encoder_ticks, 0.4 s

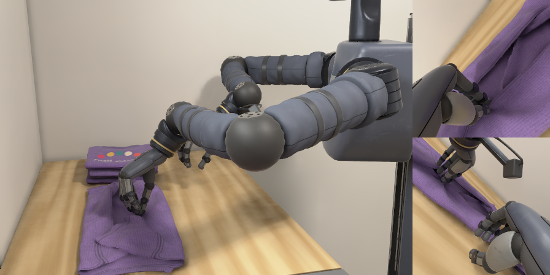R joints 89 21 -98 125 33 -77 85, 458 57 882, 24 9 -97, 85 46 25, 21, tips 15 29 124, 21 65 125, 4 65 125, -13 65 122, -28 68 109. L joints 78 50 -86 112 44 -86 75, 555 241 831, -4 13 -99, -97 -24 1, 0, tips 13 -42 125, 21 -51 126, 5 -51 126, -13 -47 122, -28 -49 109. Torso joints 588. Base. Camera 263 1206 1226, 14 -96 -23, -99 -14 -2
3060,2287,937,3468,2419,1173,3012,21,15,29,124,21,65,125,4,65,125,-13,65,122,-28,68,109,2937,2621,1067,3317,2547,1075,2900,0,13,-42,125,21,-51,126,5,-51,126,-13,-47,122,-28,-49,109,588,0,0,2048

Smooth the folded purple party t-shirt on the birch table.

3060,2287,937,3468,2419,1173,3012,21,15,29,125,21,65,126,4,66,125,-12,65,122,-28,68,109,2937,2617,1070,3292,2550,1092,2878,1,19,-76,107,19,-31,117,5,-42,121,-13,-47,122,-28,-49,109,588,0,0,2048
